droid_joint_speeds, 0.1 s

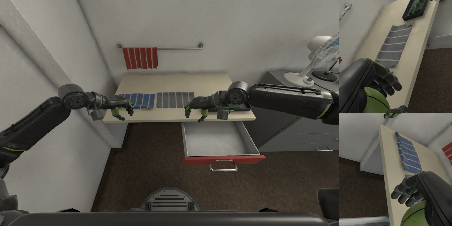R joints 98 55 -107 114 93 -37 -5, 450 -121 925, 4 7 -100, 47 88 8, 47, tips 15 16 124, 21 77 125, 4 78 126, -12 78 122, -28 80 109. L joints 44 61 -39 119 74 -65 1, 453 209 937, 8 -5 -100, -70 70 -9, 26, tips 15 -26 124, 21 -67 125, 4 -67 125, -12 -67 122, -28 -70 109. Torso joints 392. Base. Head 0 49. Camera 100 0 1358, 66 0 -75, 0 -100 0

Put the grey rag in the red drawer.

[0.01, 0.03, 0.00, 0.04, -0.02, 0.00, 0.02, 0.51, 0.000, 0.000, 0.000, 0.000, 0.000, 0.000, 0.000, 0.000, 0.000, 0.000, 0.000, 0.000, 0.000, 0.000, 0.000, 0.00, 0.02, 0.01, 0.05, -0.01, 0.00, 0.04, 0.73, 0.000, 0.000, 0.000, 0.000, 0.000, 0.000, 0.000, 0.000, 0.000, 0.000, 0.000, 0.000, 0.000, 0.000, 0.000, 0.000, 0.164, 0.211, 0.00, 0.00, 0.00]
